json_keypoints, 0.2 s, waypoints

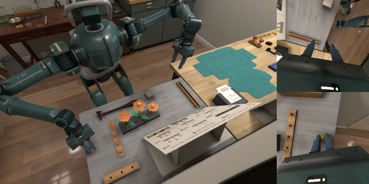R 464 -337 15, 52 5 -85, 9 -100 0, 15. L 419 271 191, -2 -18 -98, -99 17 -1, 50. Base. Camera 749 -252 694, -49 36 -79, 62 78 -2
{"right": {"points": [401.7, -343.2, 117.8, 462.5, -319.6, 15.5, 465.7, -354.8, 15.4]}, "left": {"points": [421.5, 292.9, 309.3, 384.6, 277.4, 190.8, 454.1, 265.5, 191.7]}, "base": [0.0, 0.0, 0.000]}

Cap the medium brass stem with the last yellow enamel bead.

{"right": {"points": [401.8, -343.2, 117.6, 463.4, -327.2, 15.3, 465.2, -347.1, 15.3]}, "left": {"points": [421.5, 293.0, 309.2, 384.7, 277.5, 190.7, 454.2, 265.6, 191.6]}}
